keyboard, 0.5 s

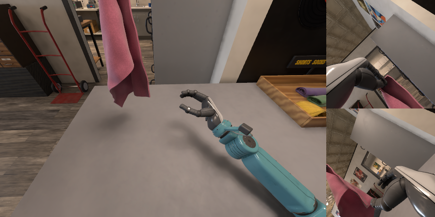R 71 272 333, -96 -24 13, 17 -14 98, 40, tips 15 20 124, 21 74 125, 5 75 125. L -113 -51 373, -2 71 71, 2 71 -71, 0, tips 11 -47 124, 21 -44 123, 1 -52 126. Base. Head 0 43. Camera 1284, 0 68 73, 100 0 0

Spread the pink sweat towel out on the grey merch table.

R> a6 r19 w2 k4 q9 l8
